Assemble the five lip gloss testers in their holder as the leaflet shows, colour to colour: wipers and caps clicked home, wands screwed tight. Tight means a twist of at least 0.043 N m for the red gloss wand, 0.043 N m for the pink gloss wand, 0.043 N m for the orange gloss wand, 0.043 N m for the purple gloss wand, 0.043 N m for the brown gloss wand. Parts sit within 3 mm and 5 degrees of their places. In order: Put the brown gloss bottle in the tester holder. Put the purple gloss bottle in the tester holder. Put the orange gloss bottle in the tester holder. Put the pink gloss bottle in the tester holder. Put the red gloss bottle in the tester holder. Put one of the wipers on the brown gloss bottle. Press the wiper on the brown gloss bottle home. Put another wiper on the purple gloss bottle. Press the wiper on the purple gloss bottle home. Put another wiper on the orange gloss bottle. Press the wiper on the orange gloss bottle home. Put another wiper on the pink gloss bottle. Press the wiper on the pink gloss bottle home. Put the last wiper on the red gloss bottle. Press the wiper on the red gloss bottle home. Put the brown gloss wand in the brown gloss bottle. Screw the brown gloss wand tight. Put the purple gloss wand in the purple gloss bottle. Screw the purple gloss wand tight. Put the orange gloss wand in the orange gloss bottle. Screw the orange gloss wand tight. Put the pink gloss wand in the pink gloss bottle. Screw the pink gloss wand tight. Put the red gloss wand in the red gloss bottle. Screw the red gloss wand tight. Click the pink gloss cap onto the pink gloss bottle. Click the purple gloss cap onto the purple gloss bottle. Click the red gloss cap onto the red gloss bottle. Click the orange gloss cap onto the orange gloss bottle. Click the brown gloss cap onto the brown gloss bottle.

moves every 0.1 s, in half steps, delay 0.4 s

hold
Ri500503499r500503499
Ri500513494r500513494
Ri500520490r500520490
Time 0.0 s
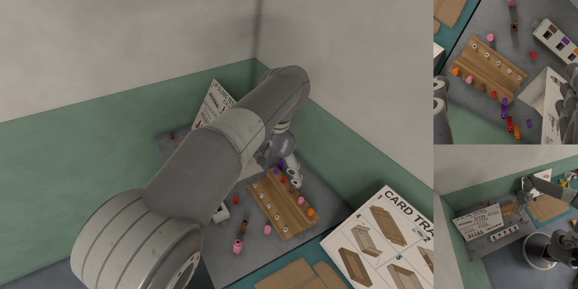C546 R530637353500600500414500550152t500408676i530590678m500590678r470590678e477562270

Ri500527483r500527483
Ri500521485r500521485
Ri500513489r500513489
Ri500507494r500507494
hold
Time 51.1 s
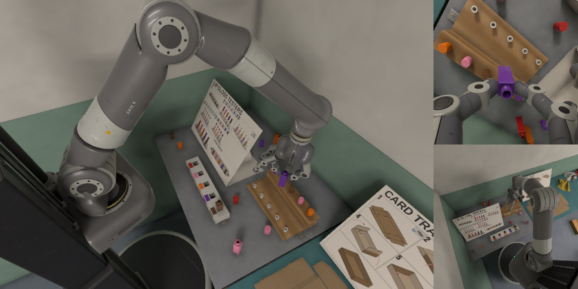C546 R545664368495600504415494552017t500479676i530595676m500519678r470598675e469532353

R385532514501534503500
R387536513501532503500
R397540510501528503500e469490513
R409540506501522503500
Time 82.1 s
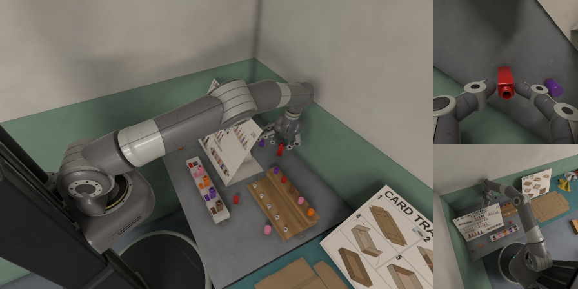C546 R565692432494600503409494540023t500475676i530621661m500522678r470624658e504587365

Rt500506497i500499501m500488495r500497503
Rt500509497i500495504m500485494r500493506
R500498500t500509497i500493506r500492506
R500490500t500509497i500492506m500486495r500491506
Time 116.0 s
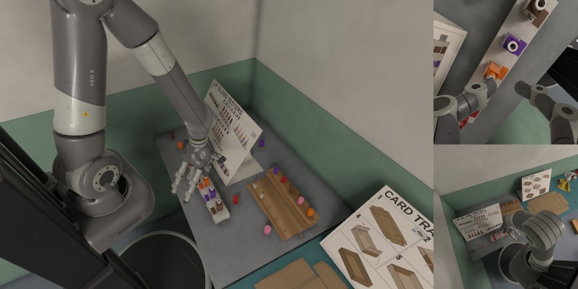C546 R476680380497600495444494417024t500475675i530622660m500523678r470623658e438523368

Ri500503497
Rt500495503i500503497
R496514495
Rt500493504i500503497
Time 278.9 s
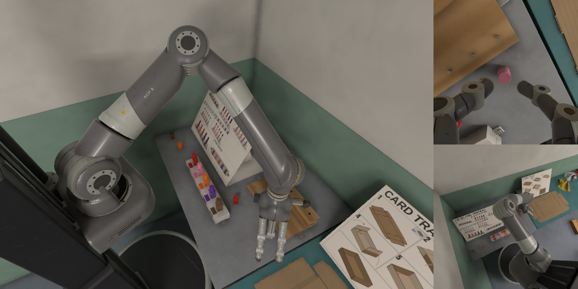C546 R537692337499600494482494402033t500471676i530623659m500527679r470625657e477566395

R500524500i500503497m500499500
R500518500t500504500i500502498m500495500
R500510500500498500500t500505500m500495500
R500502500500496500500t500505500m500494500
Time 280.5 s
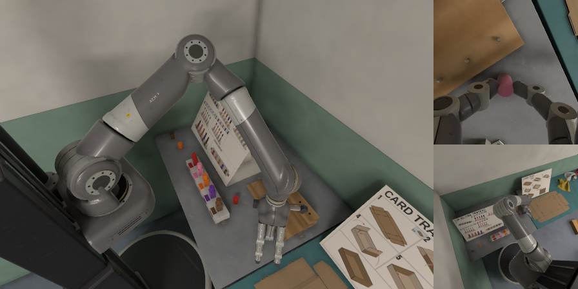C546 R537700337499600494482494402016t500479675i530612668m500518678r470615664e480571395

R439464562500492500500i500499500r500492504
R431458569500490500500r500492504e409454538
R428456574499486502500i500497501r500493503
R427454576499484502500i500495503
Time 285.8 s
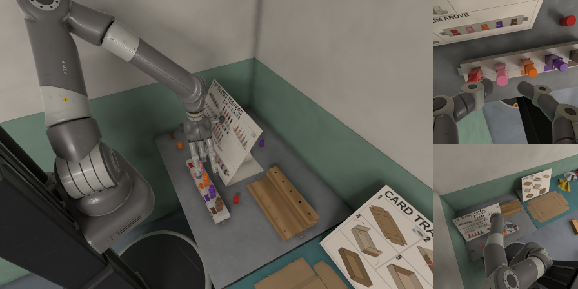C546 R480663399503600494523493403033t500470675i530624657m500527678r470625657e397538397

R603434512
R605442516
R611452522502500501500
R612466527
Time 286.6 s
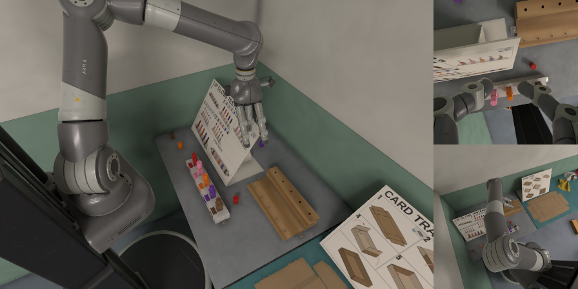C546 R526632406501600493523493403033t500470675i530623658m500527678r470625657e430540401

R541594564
R524602564
R512606561
R506606559
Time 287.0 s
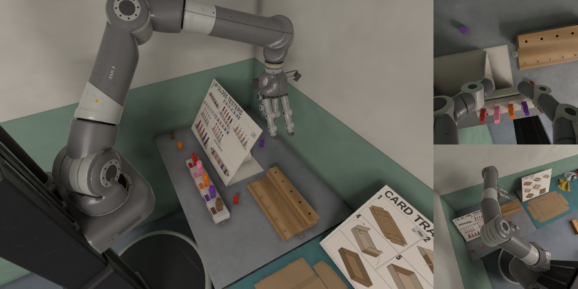C546 R542638416501600493523493403033t500470675i530623658m500527678r470625657e447555408

R499608562
R495608562
R494602556501500498500e506572526
R495590550e505566521
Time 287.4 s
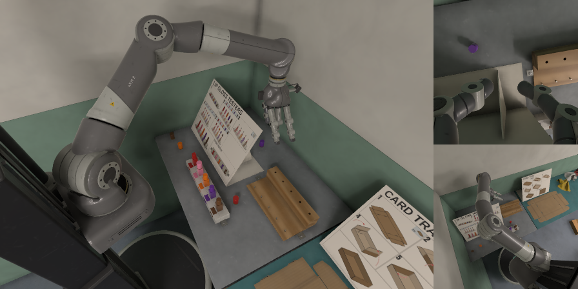C546 R547661429501600493523493403033t500470675i530623658m500527678r470625657e454570415

R495570540e503550514
R494548527e500534510
R495526514
hold
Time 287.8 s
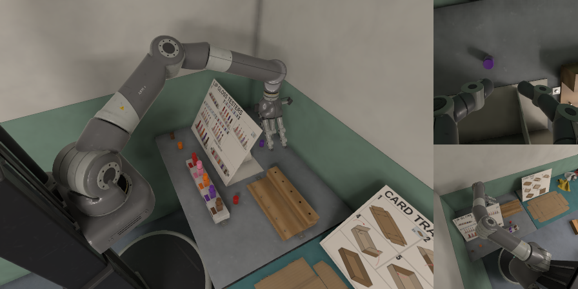C546 R547683442500600493523493403033t500470675i530623658m500527678r470625657e456586420

R499500502
hold
hold
hold
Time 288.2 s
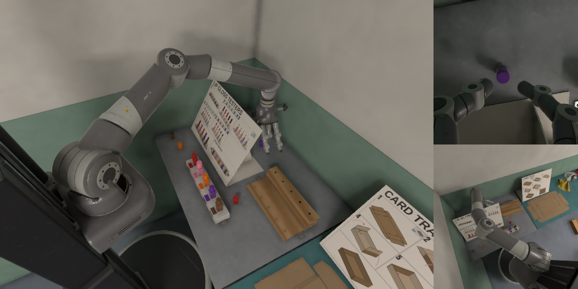C546 R546692447501600493523493403033t500470675i530623658m500527678r470625657e457591421

R500514500
R500528500
R500532500
R502528501t500502500i500501498m500498500
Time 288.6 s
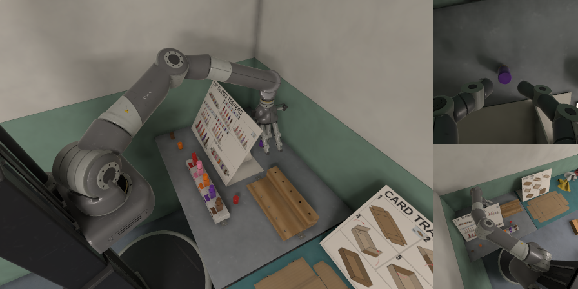C546 R546692447501600494523494403033t500470675i530623658m500527678r470625657e456590421

R500524500t500503499i500501499m500494498r500499501
R498520499t500502500i500502498m500497500r500500499
R500510500500496500500t500504501m500496501
Rt500503501r500501499
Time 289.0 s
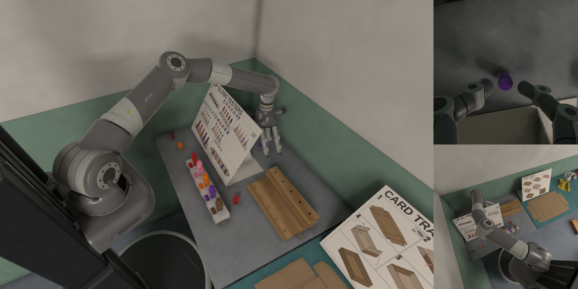C546 R546698447501600494523494403033t500471675i530623659m500527678r470625657e458594421

Rt500504500m500496500
R500500500500502500500t500505500m500494500
Rt500505500
Rt500501500m500498499
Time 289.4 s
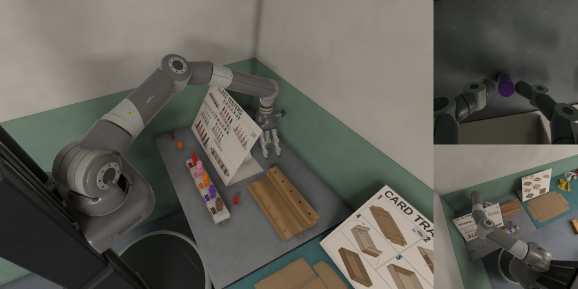C546 R546701447501600494525494403025t500474676i530621660m500522678r470621660e458595422

Rt500508497i500501499m500486494r500499500
Rt500515493i500498502m500475488r500496503
R500498500t500520491i500494505m500469485r500493505
R500492500i500492506m500470486r500494505
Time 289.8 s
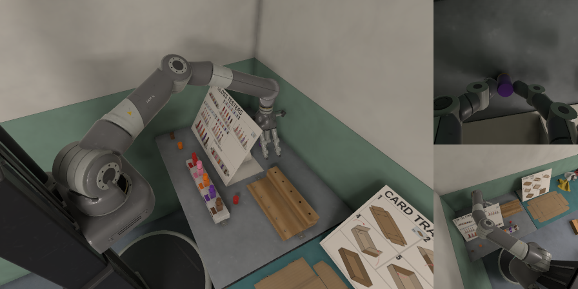C546 R546701447501600494524494403020t500477676i530621660m500520679r470623659e458596422

R499484497t500519492i500492506r500496503
R502474482i500494504r500498501
R509464462i500494504r500498501
R515452442i500494504r500497502
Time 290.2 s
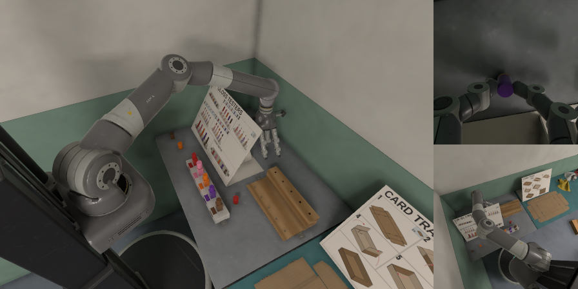C546 R546700447501600494524494403016t500479675i530616665m500518677r470611668e458595421

R516444426i500494504r500495503
R515438416
R517434410e503446478
R517434407i500500499r500497501e504448476
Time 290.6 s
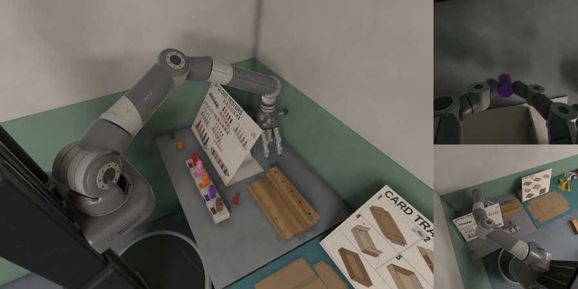C546 R548691438502600494524494403016t500479675i530607671m500518677r470608670e458588420

R512436407e506448473
R509436405i500499500r500496502
R504440404i500495503r500495502
R498444402i500493503r500495502
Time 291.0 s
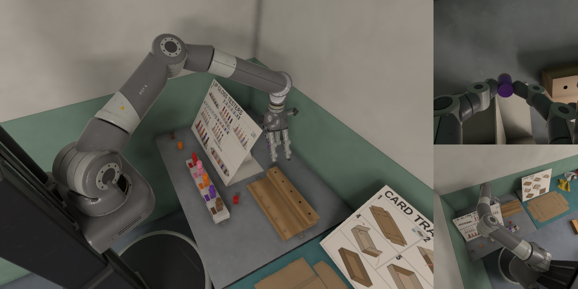C546 R552677418502600494524494403016t500479675i530603673m500518677r470602673e458575415

R488448403
R472458409i500497501r500497501
R455472417i500498501
R434490434
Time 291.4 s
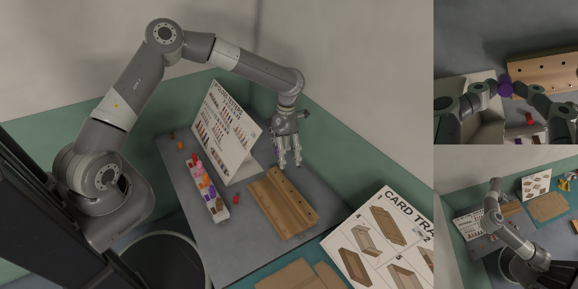C546 R553665399502600494524494403016t500479675i530599675m500518677r470597675e459563408

R417506448e447464496
R403518466e439470505
R394526479
R391530487
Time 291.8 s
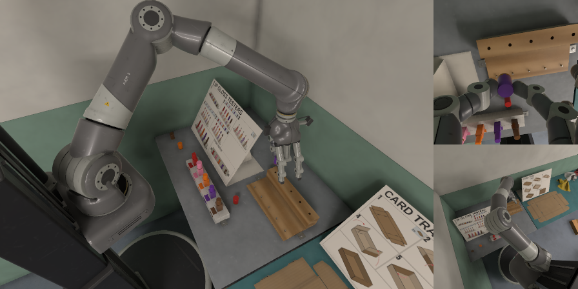C546 R543659381502600495524494403016t500479675i530595676m500518677r470595676e453551402

R390530491
R392528492
R392526492
R399520492
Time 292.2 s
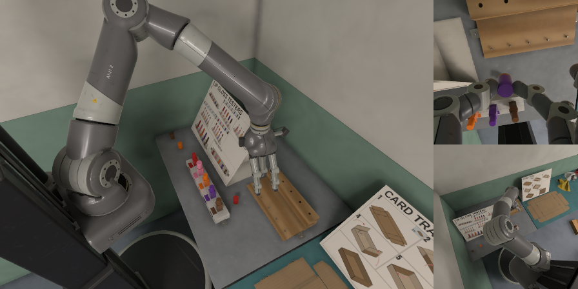C546 R521664375502600494524494403016t500479675i530595676m500518677r470595676e439543401

R411514493
R432510493
R454508493
R476504496
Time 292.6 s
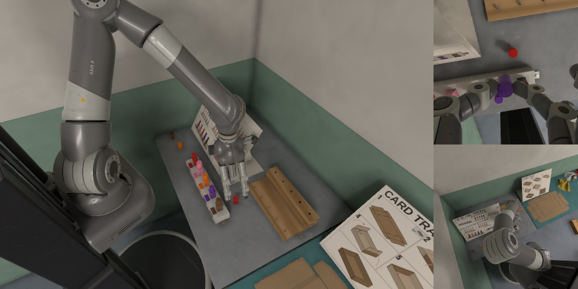C546 R497669373502600494524494403016t500479675i530595676m500518677r470595676e423537398

hold
R500500500499502502500
hold
hold
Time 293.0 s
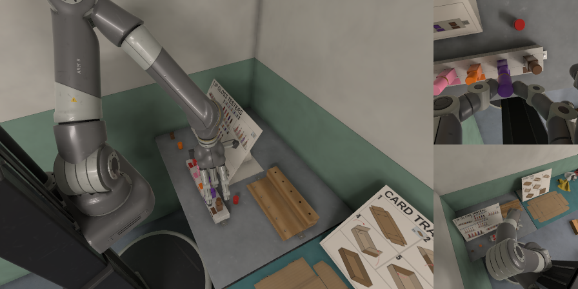C546 R486671371502600494524494403016t500479675i530595676m500518677r470595676e416534396

R500506500
R501512498
R504516498502500501500
R501520498
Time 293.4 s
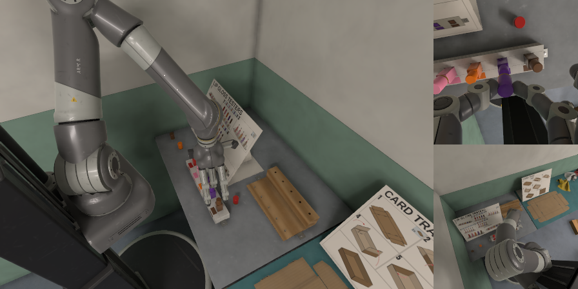C546 R486671371501600493523493403016t500479675i530595676m500518677r470595676e416535396

R501526498501500498500
R500530500
R500528500
R500526500
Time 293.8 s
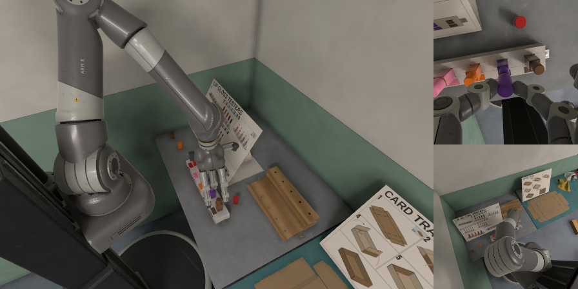C546 R487675371500600494523494403016t500479675i530595676m500518677r470595676e420536397

R498522499
R498516499
R500508500
hold
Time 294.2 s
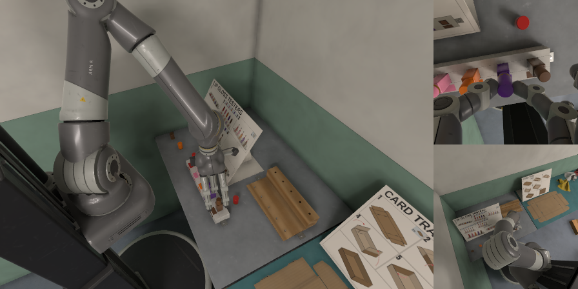C546 R487681371501600494523494403016t500479675i530595676m500518677r470595676e425539400

hold
hold
R500504500t500510497m500484494
R500500500t500501500m500499500
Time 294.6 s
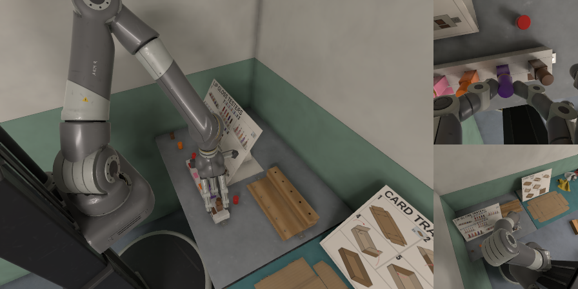C546 R487683371501600494523494403016t500479675i530595676m500518677r470595676e426539400

Rt500498500m500501500
Rt500497500m500502500
Rt500496500m500503500
Rt500494500i500508496m500506500r500509496
Ri500517491r500519490
Ri500517490r500520488
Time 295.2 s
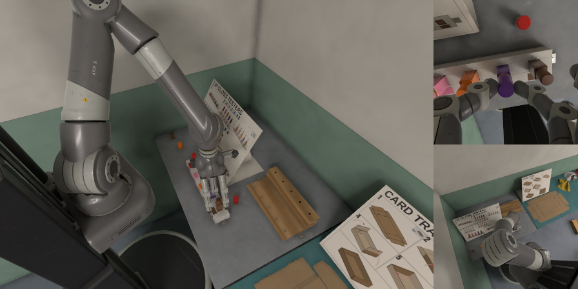C546 R487682371501600494523494403020t500477675i530595676m500520678r470595676e426539400

R500498500i500516489m500502500r500516489
R500492500i500514489r500512491
R500484500i500511492r500509493
R500476500t500499501i500507495
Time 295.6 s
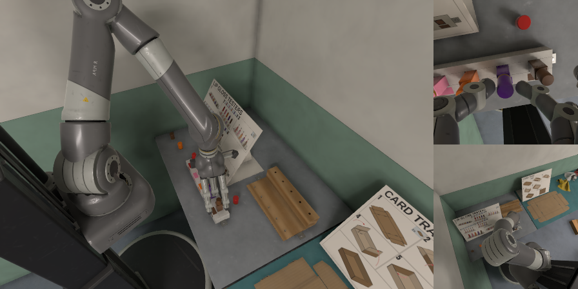C546 R487683371501600494523494403031t500472675i530607670m500526678r470608670e426539400

R503472499500498500500
R525480502500488500500r500501499
R548494504500478500500r500501499
R559516499499470502500i500501498
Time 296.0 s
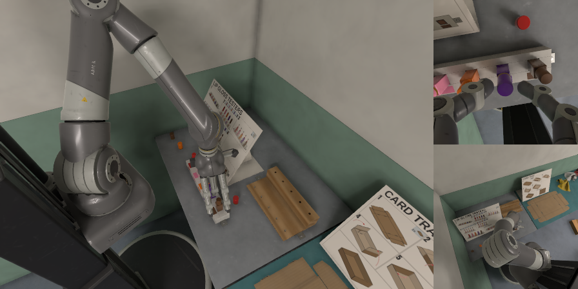C546 R487680371501600494523494403033t500471675i530623658m500527678r470623659e423537399

R559534491499468502500e575524507
R559552487500474500500i500503497e585534509
R558560486501480498500i500503497e586540508
R547550488501488498500i500503497
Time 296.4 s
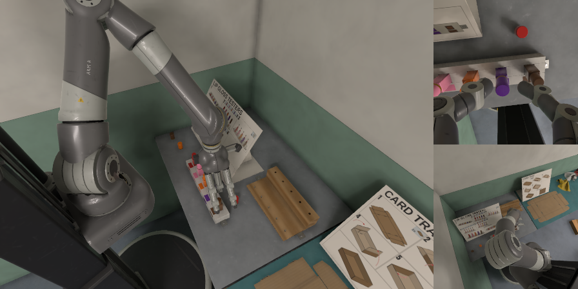C546 R494677371502600494535494406034t500470676i530623659m500527678r470624657e430538398

R534534492i500503497
R517516497i500503497
R506504499501500498500i500503497
hold
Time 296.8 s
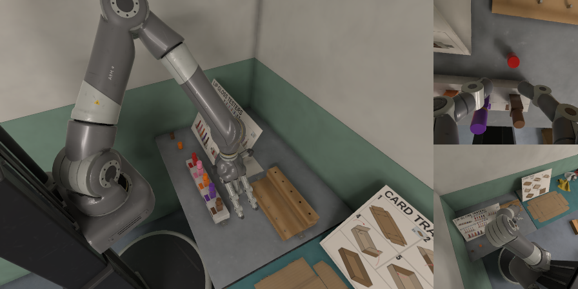C546 R506689369502600494552494415034t500470676i530620661m500527678r470625657e447546400

Ri500503497
R499502502i500503497
R500514500i500503497
R500526500i500505496
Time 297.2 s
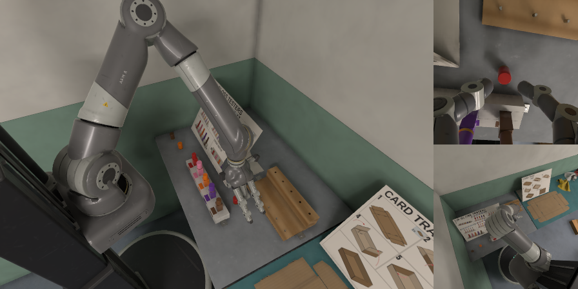C546 R510692368503600495552494415034t500470676i530618663m500527678r470625657e450548400

R501530498
R500528500t500501500i500508493
R500522500t500504499m500495499r500499501
R500518500t500504500i500504496m500497500r500500499
